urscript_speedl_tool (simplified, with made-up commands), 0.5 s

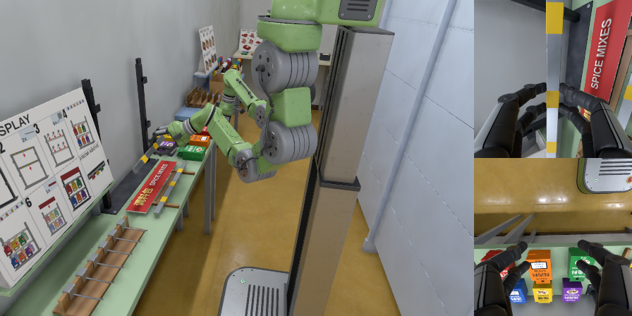R -43 578 1382, -17 99 2, -13 0 -99, 79, tips 18 -48 147, 18 47 147, -18 47 147, -18 -47 147. L -279 519 1051, -82 56 10, 56 83 -7, 13, tips 18 14 146, 18 -15 146, -18 -15 146, -18 14 146. Base. Camera 698, 3 47 88, 100 -6 0

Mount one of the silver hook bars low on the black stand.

right: speedl(in_tool([0.000, 0.000, 0.000, 0.00, 0.00, 0.00]), a=5)
right: rq_move(96)
right: set_thumb([0.000, 0.000, 0.000])
right: set_index([0.000, 0.000, 0.000])
right: set_middle([0.000, 0.000, 0.000])
right: set_ring([0.000, 0.000, 0.000])
left: speedl(in_tool([0.000, -0.073, 0.019, 0.71, 0.00, 0.00]), a=5)
left: rq_move(255)
left: set_thumb([0.000, 0.000, 0.000])
left: set_index([0.000, 0.000, 0.000])
left: set_middle([0.000, 0.000, 0.000])
left: set_ring([0.000, 0.000, 0.000])
set_base([0.000, 0.000, 0.000])
